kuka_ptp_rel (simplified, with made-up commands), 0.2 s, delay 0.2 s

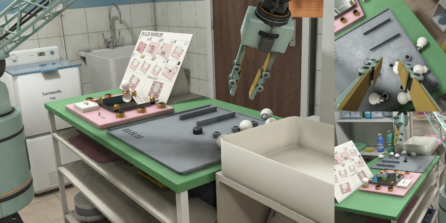R joints 53 56 54 19 93 71, 653 -655 145, 4 49 -87, 80 -53 -27, 46. Torso joints 51. Base. Camera -170 -1557 430, 50 82 -27, 84 -54 -7

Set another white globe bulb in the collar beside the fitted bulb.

PTP_REL {A1 0.35, A2 2.55, A3 -3.04, A4 0.56, A5 1.27, A6 -1.30}
